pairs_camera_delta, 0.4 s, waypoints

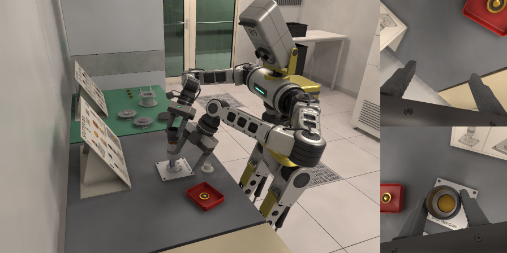R -69 24 1192, -36 93 -1, -77 -29 57, 50. L -13 113 992, -49 81 32, 68 59 -45, 84. Base. Camera 740, 0 -90 -45

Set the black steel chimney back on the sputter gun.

R: position x=+0 y=+7 z=+3 rotation rx=-0.1 ry=+0.0 rz=+0.0 grip=-10 | L: position x=+5 y=+7 z=-21 rotation rx=+0.3 ry=-3.7 rz=+1.1 | base forward=+0 left=+0 turn_left=+0.0
